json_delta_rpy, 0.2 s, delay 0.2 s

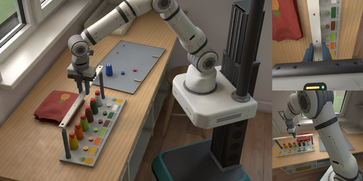R 632 28 199, 0 0 -100, -82 57 0, 20. Base. Camera 820 1350 1176, -24 -76 -60, -95 32 -2

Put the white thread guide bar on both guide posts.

{"arm": {"position": {"x": 0.3, "y": 0.2, "z": -7.5}, "grip": 0.10}}
